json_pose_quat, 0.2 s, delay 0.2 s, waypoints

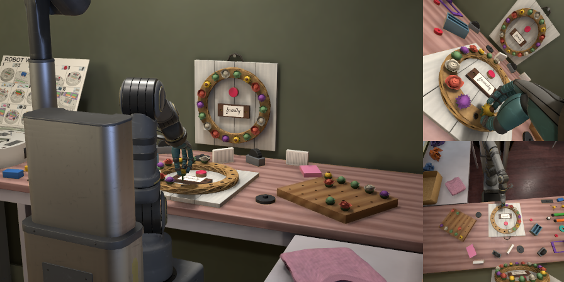R 445 102 863, 0 -1 -100, 100 -6 0, 21, tips 13 22 104, 20 56 105, 5 55 105. Base. Camera -1025 -683 1381, 88 41 -25, 42 -91 0
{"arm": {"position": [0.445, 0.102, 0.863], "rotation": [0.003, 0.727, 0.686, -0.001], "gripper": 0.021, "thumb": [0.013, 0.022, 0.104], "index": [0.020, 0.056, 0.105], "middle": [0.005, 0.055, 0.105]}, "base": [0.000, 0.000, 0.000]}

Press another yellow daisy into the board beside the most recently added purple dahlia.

{"arm": {"position": [0.444, 0.103, 0.857], "rotation": [0.001, 0.725, 0.689, -0.001], "gripper": 0.008, "thumb": [0.014, 0.035, 0.100], "index": [0.019, 0.049, 0.103], "middle": [0.005, 0.049, 0.102]}}
